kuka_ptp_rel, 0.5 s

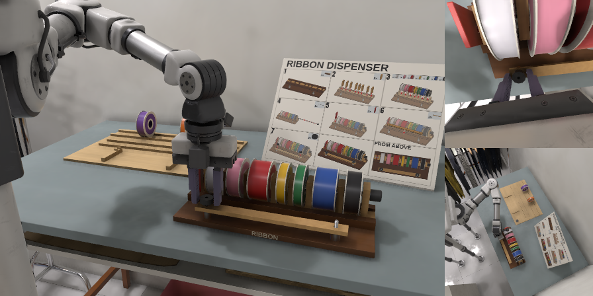R joints -35 103 101 142 91 73 -120, 490 -166 56, 0 0 -100, 24 -97 0, 33. Torso joints 609. Base. Camera -62 -500 383, 83 45 -33, 47 -88 -2

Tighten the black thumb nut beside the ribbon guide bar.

PTP_REL {A1 -0.12, A2 -0.04, A3 -0.03, A4 0.08, A5 0.11, A6 -0.04, A7 -23.66}
GRIP(20.6)
